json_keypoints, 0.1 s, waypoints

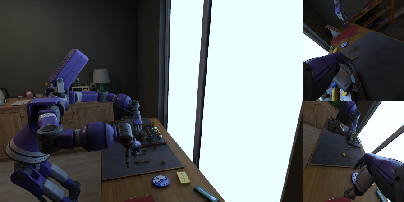R 471 -430 206, 0 0 -100, 54 84 0, 47, tips 15 4 124, 15 89 126, 7 43 74, -10 40 66. L 590 80 113, -1 2 -100, -3 100 2, 40, tips 15 -19 124, 24 -74 125, 6 -75 125, -10 -41 66. Base. Camera 341 -1270 748, 26 93 -27, 96 -27 0
{"right": {"points": [470.4, -429.7, 326.0, 452.7, -458.5, 206.0, 489.1, -401.9, 205.9], "thumb": [15.0, 4.0, 124.3], "index": [15.1, 89.3, 125.6], "middle": [6.5, 43.3, 74.1], "ring": [-9.9, 40.2, 65.7]}, "left": {"points": [590.6, 77.9, 233.5, 589.0, 109.9, 114.0, 590.7, 50.0, 113.0], "thumb": [15.1, -19.4, 124.5], "index": [23.7, -74.2, 125.1], "middle": [5.9, -74.6, 125.2], "ring": [-9.8, -40.5, 65.7]}, "base": [0.0, 0.0, 0.000]}

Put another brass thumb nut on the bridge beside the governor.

{"right": {"points": [470.3, -429.4, 325.8, 452.7, -457.7, 205.8, 488.6, -401.9, 205.7], "thumb": [14.9, 4.6, 124.2], "index": [15.2, 89.5, 125.6], "middle": [6.6, 43.3, 74.2], "ring": [-10.0, 40.6, 64.8]}, "left": {"points": [608.1, 29.2, 216.5, 599.3, 58.9, 96.7, 617.0, 1.6, 96.2], "thumb": [15.2, -19.2, 124.5], "index": [23.6, -73.9, 125.1], "ring": [-9.8, -40.5, 65.8]}, "base": [-0.3, -0.2, 0.000]}
